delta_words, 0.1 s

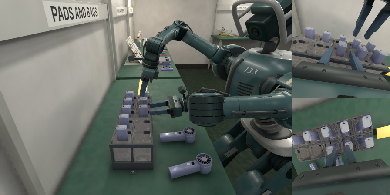R -24 331 717, -27 96 0, 2 0 100, 28. L 19 392 666, -99 14 1, 1 0 100, 52. Base. Camera 1351, -1 45 89, 100 2 0

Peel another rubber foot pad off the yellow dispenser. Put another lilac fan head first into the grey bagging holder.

R right 3 away 46 tipleft 1 L right 8 down 7 near 4 tipright 8 B500500500
